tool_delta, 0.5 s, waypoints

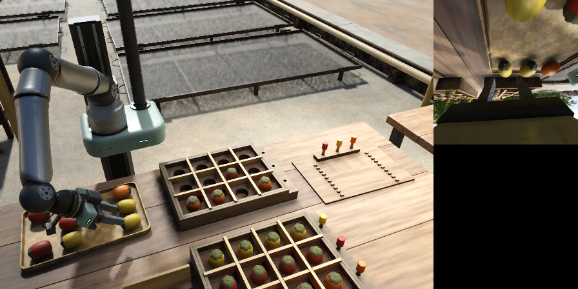R -290 729 666, 59 71 39, -55 0 84, 46. Base. Camera 802, -1 59 81, 100 1 0

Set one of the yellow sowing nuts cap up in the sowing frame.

R520500543499500500500 B500500500
